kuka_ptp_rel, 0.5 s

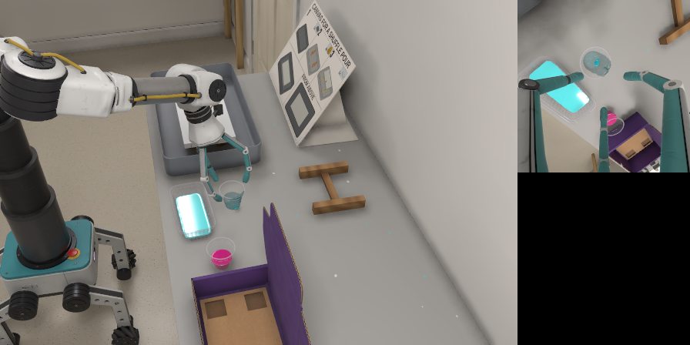R joints 74 54 -98 83 -113 62 -82, 593 -348 111, 24 -14 -96, 47 -85 24, 81, tips 0 -47 199, 41 23 199, -41 24 199. Torso joints 527. Base. Camera 491 -1323 1044, 14 73 -67, 98 -19 0

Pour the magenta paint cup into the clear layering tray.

PTP_REL {A1 -2.20, A2 11.07, A3 0.55, A4 0.44, A5 1.06, A6 -6.74, A7 -10.11}
GRIP(81.6)
